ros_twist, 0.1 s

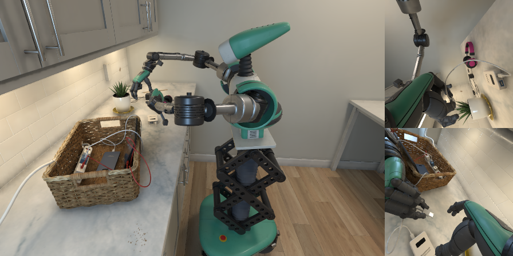R 570 -138 1090, -8 4 -100, 73 68 -3, 82, tips 15 -2 124, 24 95 125, 6 95 125, -10 40 66, -21 39 59. L 522 -77 1078, 74 -59 -33, 54 81 -23, 3, tips 15 -34 125, 16 -58 126, 7 -45 63, -10 -42 56, -22 -42 51. Base. Camera 236 1007 1494, 4 -88 -47, -100 -5 1

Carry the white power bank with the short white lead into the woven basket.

right_twist: {linear: {x: -0.019, y: -0.022, z: -0.062}, angular: {x: -0.09, y: -0.06, z: -0.27}}
right_gripper: {position: 0.078}
right_thumb: {thumb_x: 0.000, thumb_y: -0.011, thumb_z: 0.001}
right_index: {index_x: 0.000, index_y: 0.014, index_z: 0.001}
right_middle: {middle_x: 0.000, middle_y: 0.000, middle_z: 0.000}
right_ring: {ring_x: 0.000, ring_y: 0.000, ring_z: 0.000}
right_little: {little_x: 0.000, little_y: 0.000, little_z: 0.000}
left_twist: {linear: {x: 0.017, y: 0.038, z: -0.030}, angular: {x: 0.15, y: 0.49, z: 0.34}}
left_gripper: {position: 0.000}
left_thumb: {thumb_x: 0.000, thumb_y: 0.000, thumb_z: 0.000}
left_index: {index_x: 0.000, index_y: 0.000, index_z: 0.000}
left_middle: {middle_x: 0.000, middle_y: 0.000, middle_z: 0.000}
left_ring: {ring_x: 0.000, ring_y: 0.000, ring_z: 0.000}
left_little: {little_x: 0.000, little_y: 0.000, little_z: 0.000}
cmd_vel: {linear: {x: 0.000, y: 0.000}, angular: {z: 0.00}}
